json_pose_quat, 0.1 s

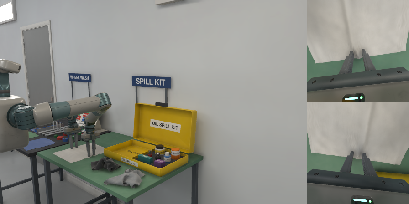R 578 -57 14, 0 0 -100, 100 -4 0, 31. L 588 203 14, 0 0 -100, -100 3 0, 31. Base. Camera -453 -1617 697, 73 66 -16, 67 -74 -1
{"right": {"position": [0.578, -0.057, 0.014], "rotation": [0.001, -0.720, -0.694, -0.001], "gripper": 0.031}, "left": {"position": [0.588, 0.203, 0.014], "rotation": [0.000, -0.695, 0.719, 0.000], "gripper": 0.031}, "base": [0.000, 0.000, 0.000]}

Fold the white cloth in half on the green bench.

{"right": {"position": [0.578, -0.057, 0.012], "rotation": [0.002, -0.720, -0.694, -0.001], "gripper": 0.021}, "left": {"position": [0.588, 0.204, 0.013], "rotation": [-0.001, -0.695, 0.719, 0.000], "gripper": 0.026}}
